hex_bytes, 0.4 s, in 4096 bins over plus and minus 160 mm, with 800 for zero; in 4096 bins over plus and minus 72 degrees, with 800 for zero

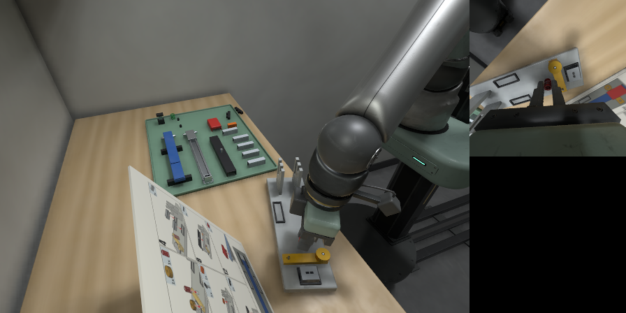R 121 421 278, -11 99 3, -25 0 -97, 15. Camera 469, -2 62 78, 100 2 0

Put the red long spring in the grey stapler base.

80480482C800800800E57
